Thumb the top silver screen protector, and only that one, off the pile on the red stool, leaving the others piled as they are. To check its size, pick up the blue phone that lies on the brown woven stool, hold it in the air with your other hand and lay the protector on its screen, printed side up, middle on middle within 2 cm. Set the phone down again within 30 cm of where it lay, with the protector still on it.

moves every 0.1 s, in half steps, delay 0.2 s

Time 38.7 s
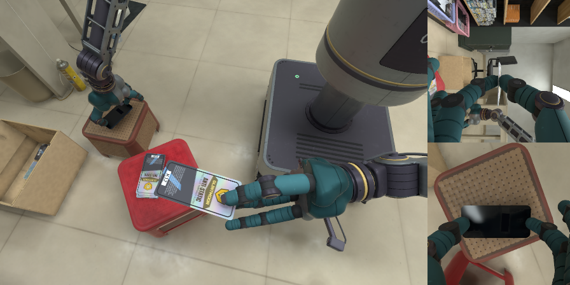C563 R388702397475595518557499582113t500426733i537624732m500567735r463624733e472533416 L512614278401502487498400500000t500514731i537376733m500489735r463376733e687547272

R501478502e489480481
R502464499e489470498
R502438499502498499500
R505416496502496499500
R512408486500484497500
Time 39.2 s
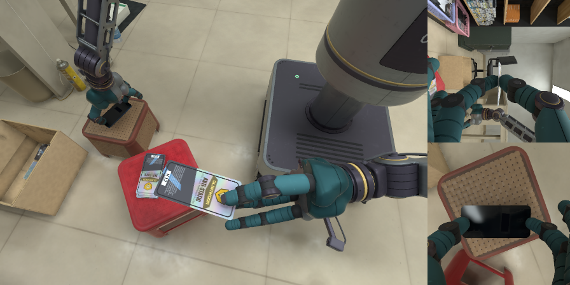C563 R388695397474595518557499583113t500426733i537624732m500567735r463624733e468522414 L512614279401502487498400500000t500514731i537376733m500489735r463376733e687547272

R522418472499470496500
R527436466500464497500
R526450464500464497500
R528460463500464497500
R526462464500462497500e498466511
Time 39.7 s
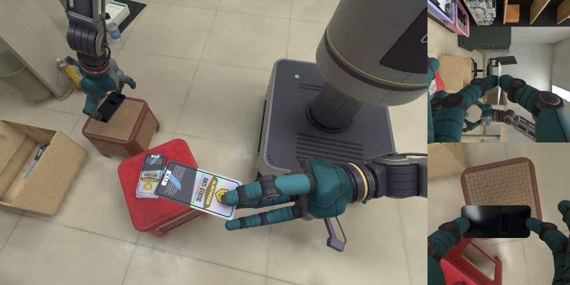C563 R393676389469595511530499595113t500426733i537624732m500567735r463624733e463499418 L512614278401501487499400500000t500514731i537376733m500489735r463376733e686547272

R529466465499464496500e499470508
R528468463498464497500
R526468461499462498500
R526470464499462498500
R526470464499464498500
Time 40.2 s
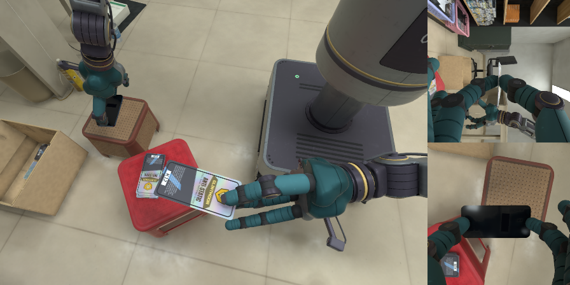C563 R399668378468595500494498600113t500426733i537624732m500567735r463624733e463488420 L512614278401502487498400500000t500514731i537376733m500489735r463376733e687547272

R526470464499464498500
R528468463499464498500
R527468466499464498500
R526470464499464498500e496468474
R525470462499464498500e494470465
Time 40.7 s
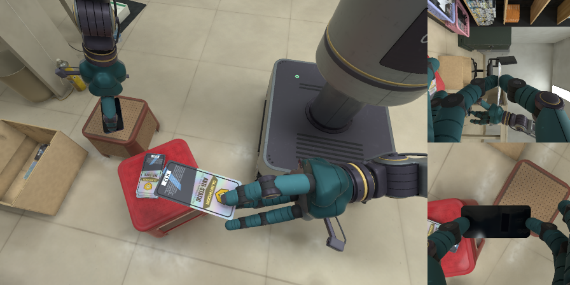C563 R405661369470595490463498593113t500426733i537624732m500567735r463624733e463479419 L512614279401502487498400500000t500514731i537376733m500489735r463376733e686547272

R526470464500464497500e495464459
R525470467500464497500
R523468464499464498500
R526468464499462498500
R526468464500462497500
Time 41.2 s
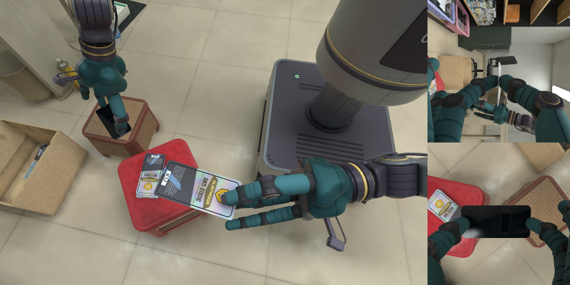C563 R411654359475595480433498574113t500426733i537624732m500567735r463624733e462470413 L512614278401502487498400500000t500514731i537376733m500489735r463376733e686547272

R526468464500464497500
R525468462500464497500
R524470465502464499500
R525470462502464499500
R525470462502464499500
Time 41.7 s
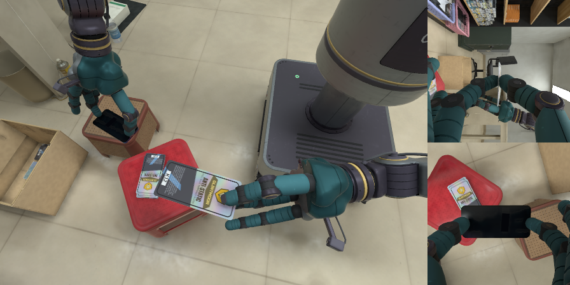C563 R418646347485595472410499543113t500426733i537624732m500567735r463624733e463460399 L512614279401502487498400500000t500514731i537376733m500489735r463376733e686547272

R523468464502464499500
R525470462500464500500
R523470464499464498500
R525470462500462497500
R522468462502462499500
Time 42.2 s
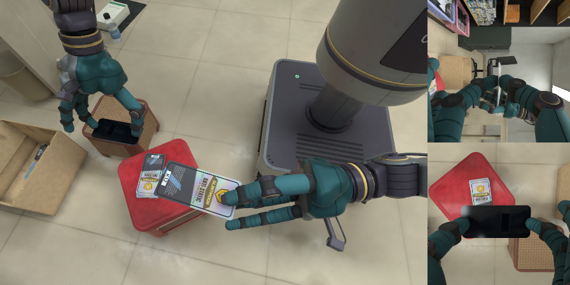C563 R425639337496595469400499509113t500426733i537624732m500567735r463624733e464453388 L512614279401502487498400500000t500514731i537376733m500489735r463376733e686547272

R524468461502464499500
R522468462502464499500
R522470462500464500500
R522470462500464500500
R522470462500464500500
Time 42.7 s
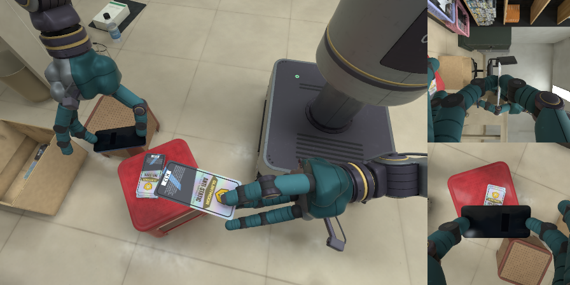C563 R430633327506595469403499477113t500426733i537624732m500567735r463624733e467448377 L512614278401502487498400500000t500514731i537376733m500489735r463376733e686547272

R522468459502464499500
R524468461502464499500
R522468459500462500500
R524470461500462500500
R524470461502464499500
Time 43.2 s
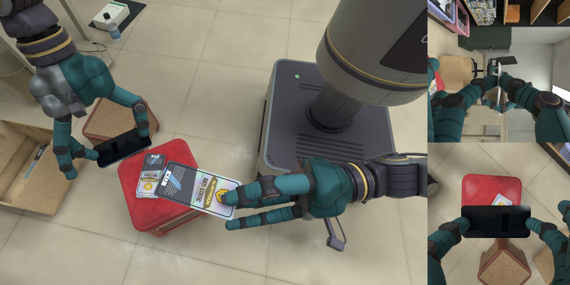C563 R437625316517595474419498441113t500426733i537624732m500567735r463624733e470445367 L512614279401502487498400500000t500514731i537376733m500489735r463376733e686547272

R524468461500464500500
R525468460500464500500
R528468460500464500500
R533468457500464500500
R542468455502464499500
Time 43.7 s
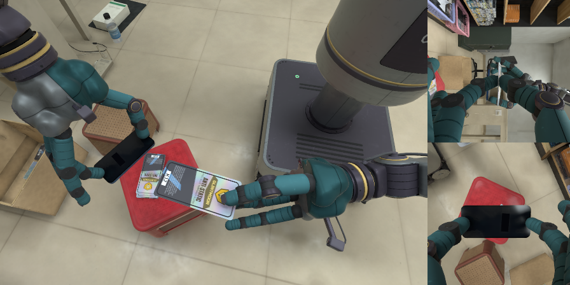C563 R444617305525595482445498417113t500426733i537624732m500567735r463624733e474442358 L512614278401502487498400500000t500514731i537376733m500489735r463376733e687547272

R557468452502466499500
R571470449500468500500
R583474455500478500500
R591480462500490500500
R593484468
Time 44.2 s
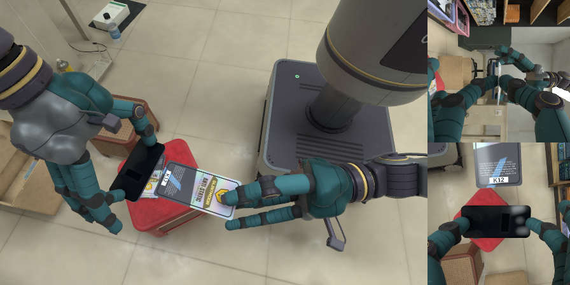C563 R459611293529595489468499405113t500426733i537624732m500567735r463624733e480436349 L512614278401502487498400500000t500514731i537376733m500489735r463376733e686547272

R592486471500500497500
R580488474
R571492479
R563494482
R557494483
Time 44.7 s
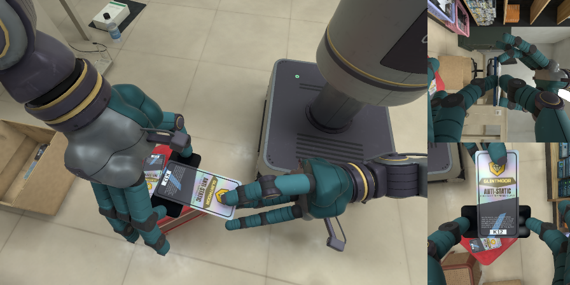C563 R484610285529595490469499405113t500426733i537624732m500567735r463624733e487429342 L512614278401502487498400500000t500514731i537376733m500489735r463376733e686547272

R545494487
R535494490
R516494496
R507494500
hold
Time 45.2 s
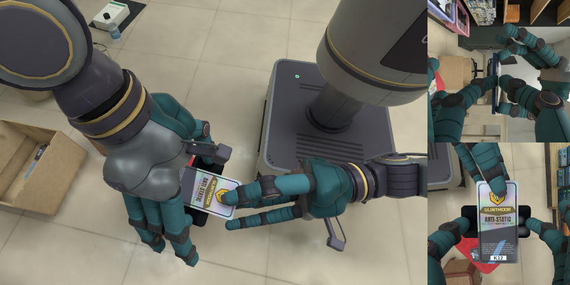C563 R492609282529595490469499405113t500426733i537624732m500567735r463624733e490427339 L512614278401502487498400500000t500514731i537376733m500489735r463376733e686547272

hold
R501496502 L502500503499500498500
L502502503499500496500
L505502504499500496500
L505502504499500496500
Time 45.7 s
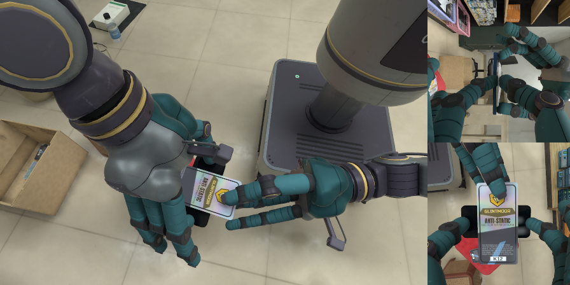C563 R492609282530595490469499405113t500426733i537624732m500567735r463624733e490428339 L512615279401503487497400500000t500514731i537376733m500489735r463376733e687547272

hold
L501498502499500498500
hold
hold
Lt500492497m500512495
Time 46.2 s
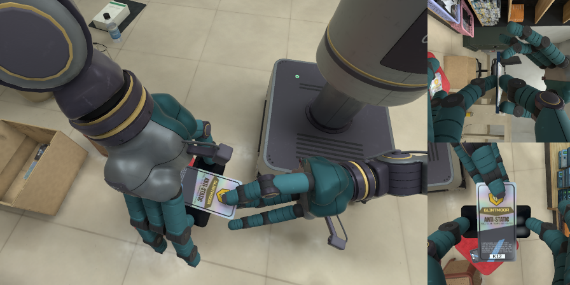C563 R492609282530595490469499405113t500426733i537624732m500567735r463624733e490428339 L512616279401506487494400501000t500514731i537376733m500490735r463376733e687546271

Lt500497499m500504499
Lt500501500m500499500
Lt500501500m500499500
Lt500502500m500498500
Lt500502499m500498499
Lt500506499i500493497m500493499r500493497
Lt500511500i500478488m500490500r500478488
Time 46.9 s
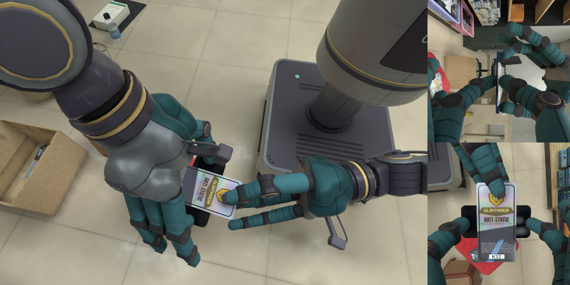C563 R492609282530595490469499405113t500426733i537624732m500567735r463624733e490428339 L512616279401506487494400501002t500517731i537375733m500487735r463375733e687546271

Lt500509500i500478487r500478487
Lt500505501i500478486r500478486
Li500480486r500480486
Li500484487r500484487
Li500489491r500489491
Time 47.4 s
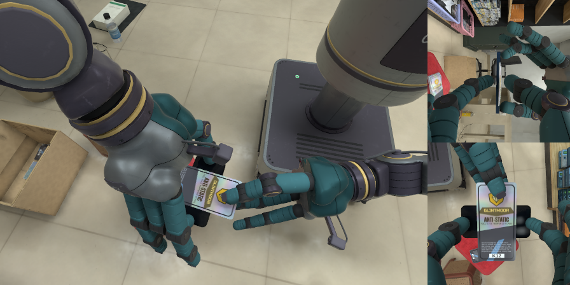C563 R492609282530595490469499405113t500426733i537624732m500567735r463624733e490428339 L512616279401506487494400501020t500525732i537347716m500477735r463347716e687546271

hold
hold
L511494502t500505500m500495500
L525494504t500511500m500490500
R491494504 L547494508t500516500m500485500
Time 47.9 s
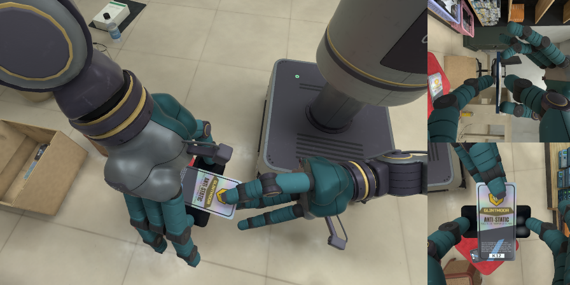C563 R492609282530595490469499405113t500426733i537624732m500567735r463624733e490428339 L513616279401506487494400501021t500526732i537336707m500476735r463336707e688546271

R475494510 L569494510t500518500m500482500
R448496520 L585492512t500519500m500481500
R427498528498502501500 L593492512t500519500m500481500
R413504540498512501500 L588494513t500520500m500481500
R415512549500524500500 L577492511t500520500m500482500
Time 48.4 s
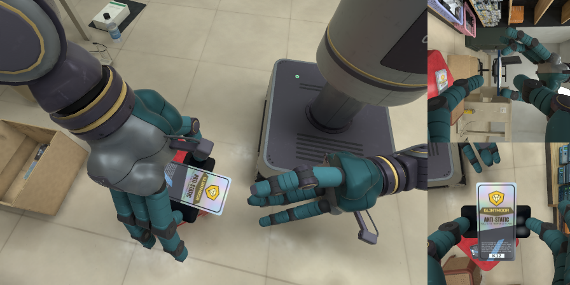C563 R480610287529595489468499405113t500426733i537624732m500567735r463624733e487430343 L534615282401507486493400501076t500552732i537336707m500449735r463336707e704541271

R428518554500532500500 L553494509t500520500m500481500
R446522551498536501500 L534496505t500520499m500481499
R459522549500538503500 L514496502t500520499m500481499
R467522546500538503500 Lt500520499m500482499
R470520544500536503500 Lt500519500m500482500
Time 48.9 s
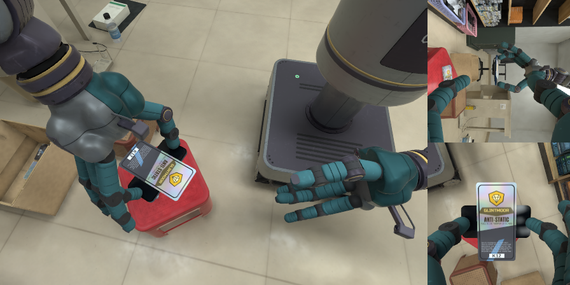C563 R463616300525595481440500420113t500426733i537624732m500567735r463624733e479435354 L545614283401506486494400501132t500581732i537336707m500421735r463336707e713537272

R471520545500536503500 L501496502t500518500m500482500
R470520544498538501500 Lt500517501m500481500
R470522544498538501500 Lt500517501m500482500
R471522545500536500500 Lt500517501m500482500
R472522543500536500500 Lt500514500m500489500
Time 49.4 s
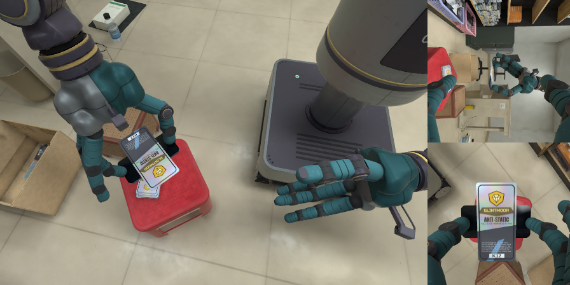C563 R454624311516595474416499446113t500426733i537624732m500567735r463624733e473438365 L544614283401506487494400501188t500607733i537336707m500391735r463336707e713537272

R470520544498536501500 Lt500508500
R471522545498536501500 Lt500505499
R471522545498536501500
R472522543500536500500
R472522543501536502500
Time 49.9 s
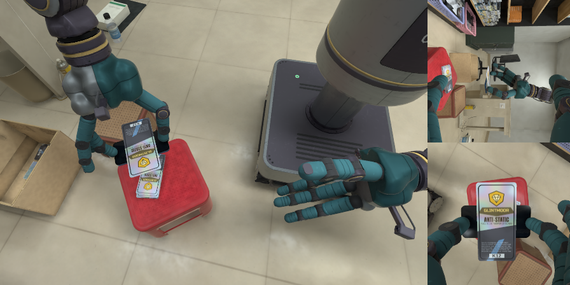C563 R445631323506595470402500478113t500426733i537624732m500567735r463624733e469443376 L544614283401506487494400501202t500619732i537336707m500383735r463336707e713537272

R472522543500536503500
R472522543498536501500
R470522544498538501500
R470520541498538501500
R472520543498536501500
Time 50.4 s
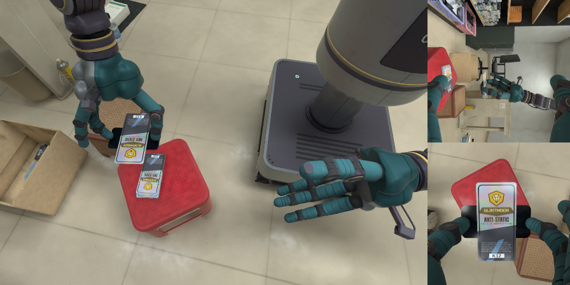C563 R436639334495595470401500514113t500426733i537624732m500567735r463624733e465450389 L544614283401506487494400501202t500620732i537336707m500383735r463336707e713537272

R472522543500536503500
R470522544500536503500
R472522543498536501500
R472522543498536501500
R470522541498536501500
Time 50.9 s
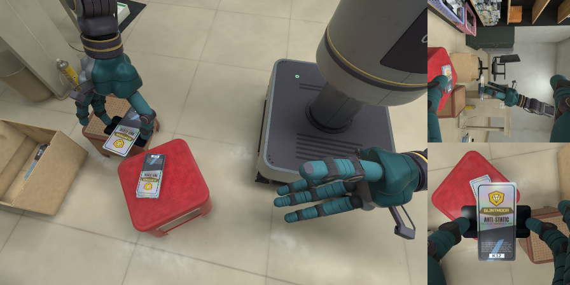C563 R428646345485595473412500547113t500426733i537624732m500567735r463624733e463458402 L544614283401506487494400501202t500620732i537336707m500383735r463336707e713537272

R470522541500536503500
R470522541500536503500
R470522541500536503500e501550549
R468520541498536501500e502548543
R470520541498536501500
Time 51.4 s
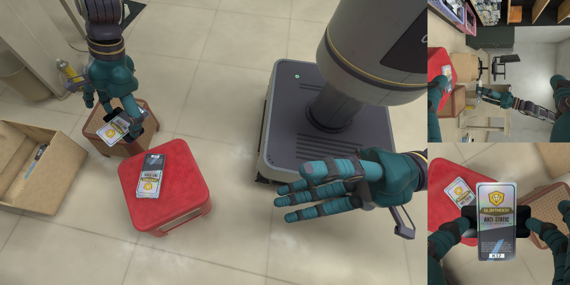C563 R419653357477595481434499575113t500426733i537624732m500567735r463624733e463468414 L544614283401506487494400501202t500620732i537336707m500383735r463336707e713537272

R470522541500536503500
R469522539500536503500
R469522539500536503500
R469520539501536502500
R470522541501536502500
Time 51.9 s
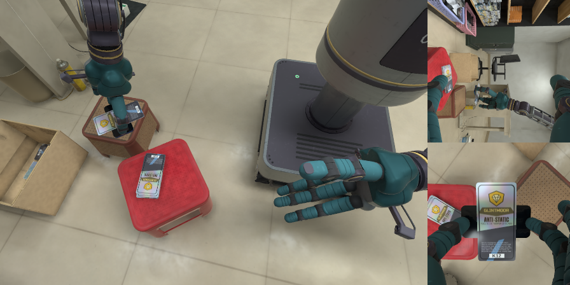C563 R411660367472595489460499592113t500426733i537624732m500567735r463624733e463478421 L544614283401506487494400501202t500620732i537336707m500383735r463336707e713537272

R469522539500536503500e503544515
R469522542500536503500e503546515
R468520541501536502500e503542508
R467520536501536502500e502542499
R469522539501536502500
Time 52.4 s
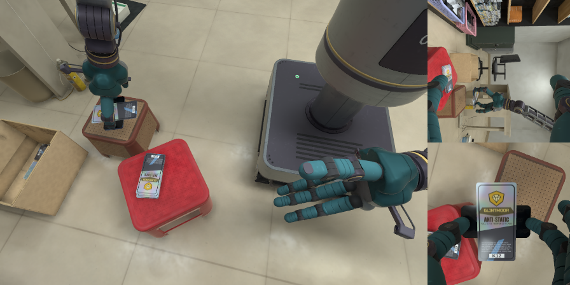C563 R401668379470596500498499600113t500426733i537624732m500567735r463624733e464488423 L545614283401506487494400501202t500620732i537336707m500383735r463336707e713537272

R469524539501536504500
R466524542501536504500
R466528539501536502500
R466532539501536502500
R467540536501534504500
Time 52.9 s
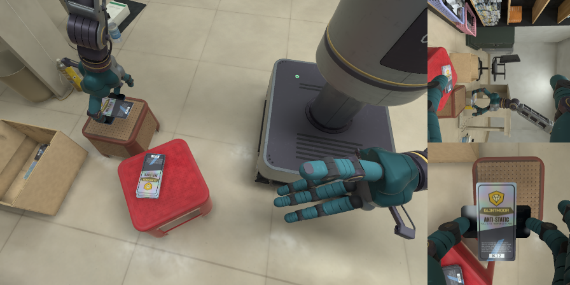C563 R392677390473596511533499594113t500426733i537624732m500567735r463624733e464500422 L544614283401506487494400501202t500620732i537336707m500383735r463336707e713537272

R468548538501532504500
R475556530502526503500e518590480
R480560524502520506500e518592474
R489562513502510506500
R494560502
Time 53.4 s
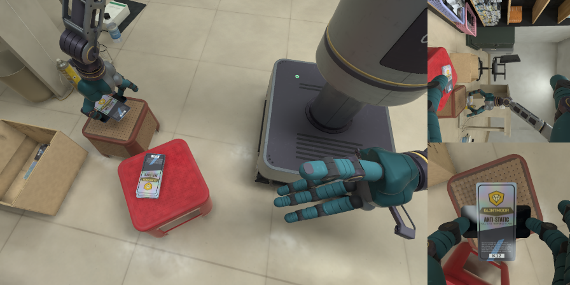C563 R386691398477596518556498583113t500426733i537624732m500567735r463624733e468521417 L544614283401506487494400501202t500620732i537336707m500383735r463336707e713537272

R499560498
R499558498
R497544500
R497528500
R497516500
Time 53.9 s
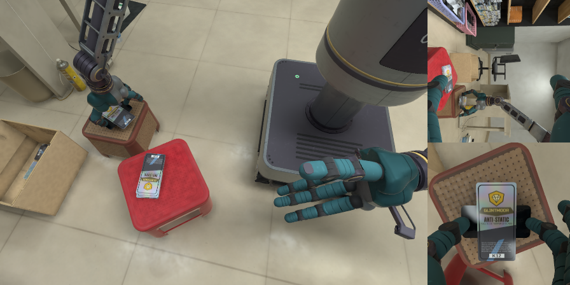C563 R386708399477596519557498582113t500426733i537624732m500567735r463624733e475540409 L544614283401506487494400501202t500620732i537336707m500383735r463336707e713537272

R499510496
hold
R502498499500500503500
R503496500
hold
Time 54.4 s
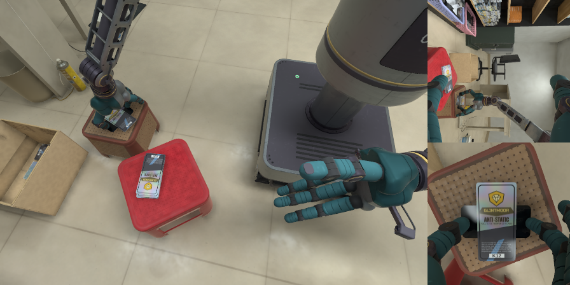C563 R385711399475595518557499582113t500426733i537624732m500567735r463624733e477544407 L545614283401506487494400501202t500620732i537336707m500383735r463336707e713537272

R500496500t500527497i500501500m500456491r500500499
Rt500517499i500511495m500472497r500510495
Rt500493501i500522488m500505502r500522488
Rt500476499i500530482m500528500r500530482
R503496500t500473499i500527482m500533499r500526483
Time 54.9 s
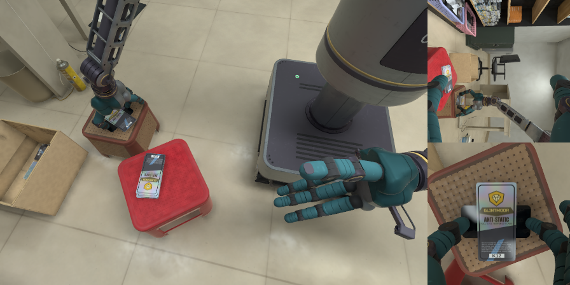C563 R385711399475595518557500582114t500425733i537638725m500567736r463638725e477544407 L544614283401506487494400501202t500620732i537336707m500383735r463336707e713537272

Rt500472497i500520485m500533497r500520485
Rt500487498m500512498r500512490
Rt500498499i500505495m500501499
Rt500502500
Rt500502500
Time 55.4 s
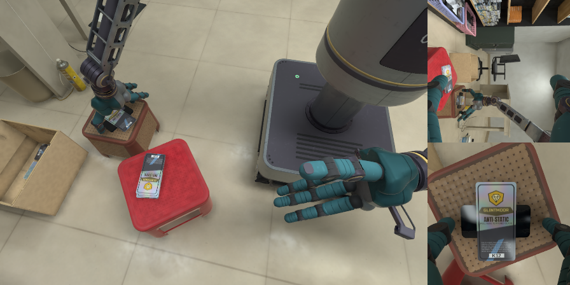C563 R385711399475595518557499582175t500397731i537663708m500600734r463663707e477544406 L544614283401506487494400501202t500620732i537336707m500383735r463336707e713537272

Ri500505495
Ri500504496
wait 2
R502494499i500504496
R502486499i500504496
R500474500i500504496
R501456502i500504496
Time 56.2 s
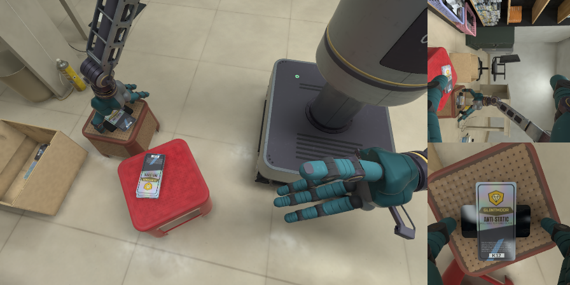C563 R385711398475595518557499582171t500399731i537657713m500598734r463664706e477543407 L544614283401506487494400501202t500620732i537336707m500383735r463336707e713537272

R506442501500500500500i500508493
R513428498501500504500i500509492
R523422501500500507500
R534422503500500510500e472400530
R538426502501502512500i500506494e484418536
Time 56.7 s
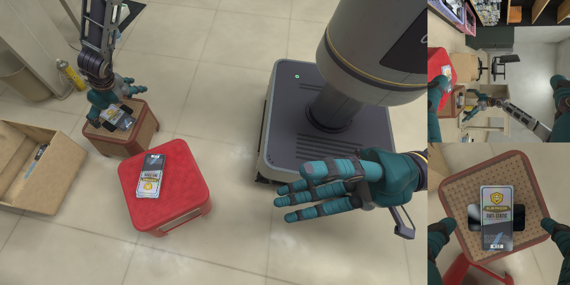C563 R388694398468593519556503583171t500399731i537660711m500598734r463664706e468522414 L544614283401505487494400501202t500620732i537336707m500383735r463336707e713537272

R540432501501502512500
R537436503501502512500
R528448502500500510500i500504496
R519466499500500507500
R510482500i500504496
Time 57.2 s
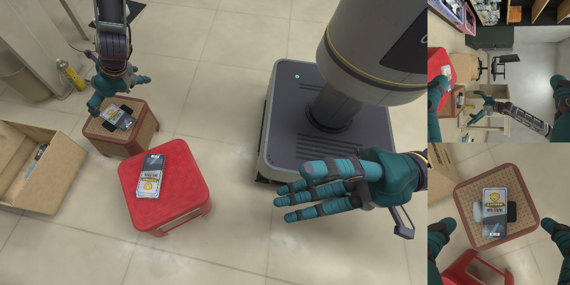C563 R396677398456588518555510583171t500399731i537659711m500598734r463664706e466503426 L545614283401505487495400501202t500620732i537336707m500383735r463336707e713538272

Ri500504496
Ri500504496
Ri500504496
Ri500504496
Ri500504496
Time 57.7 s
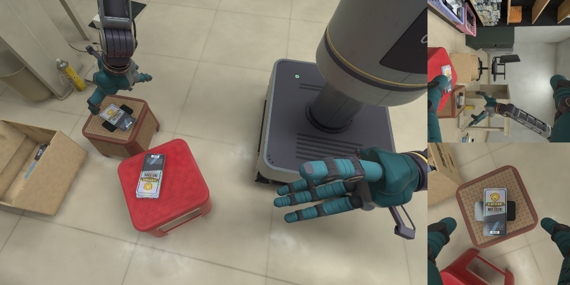C563 R397676398456588519556510582171t500399731i537656714m500598734r463664706e466502426 L544614283401506487494400501202t500620732i537336707m500383735r463336707e713537272

Ri500504496
Ri500504496
Ri500504497
Ri500505496
hold
Ri500506494
Ri500506494
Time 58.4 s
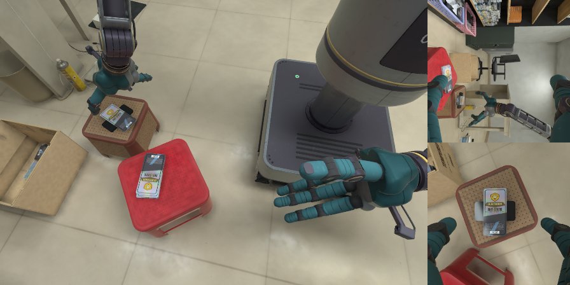C563 R397676398456588519556510582171t500399731i537657713m500598734r463664706e466502426 L544614283401506487494400501202t500620732i537336707m500383735r463336707e713537272

Ri500506494
Ri500504496
Ri500504497
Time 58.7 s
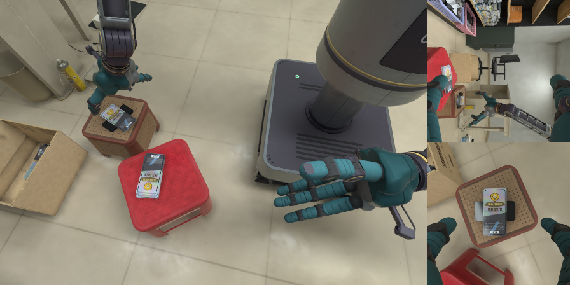C563 R397676398456588519556510582171t500399731i537656714m500598734r463664706e466502426 L544614283401506487494400501202t500620732i537336707m500383735r463336707e713537272

hold
Ri500509492
Ri500506494
Ri500506494
Ri500506494
Ri500504496
hold
hold
Ri500504496
Ri500504496
Ri500504496
Ri500504496
Ri500506495
hold
hold
Ri500506494
Ri500506494
Ri500506494
Ri500504497
hold
Ri500504496
Ri500506494
Ri500506494
Ri500507494
hold
hold
Ri500506494
Ri500506494
Ri500506494
Ri500506494
hold
hold
Ri500507494
Ri500507494
hold
hold
hold
Ri500501499
hold
hold
hold
Ri500502498
hold
hold
hold
Ri500503497
hold
hold
hold
Ri500504496
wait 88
done
